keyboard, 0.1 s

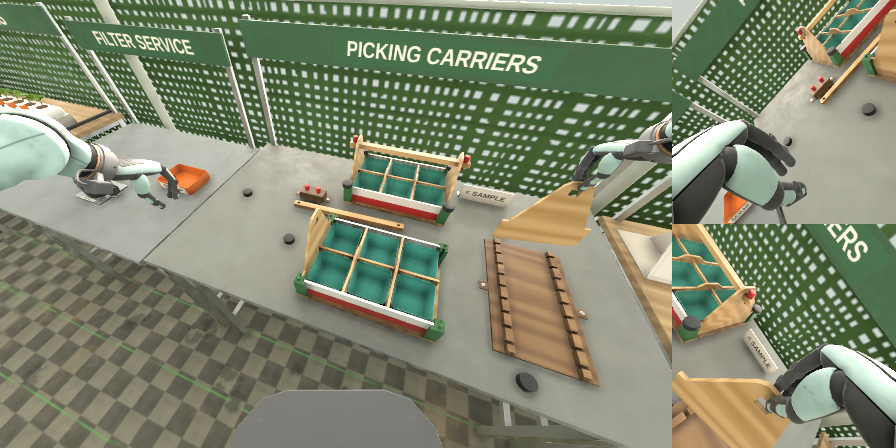R 515 309 382, 0 100 -6, 14 6 99, 1, tips 13 33 105, 18 47 105, 3 47 106. L -361 336 366, 0 100 0, -34 0 -94, 18, tips 13 -24 105, 18 -55 105, 3 -54 105. Base. Head 0 42. Camera 577, 0 75 66, 100 0 0

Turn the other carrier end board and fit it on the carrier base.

R> a13 r2 s6 q4 x1
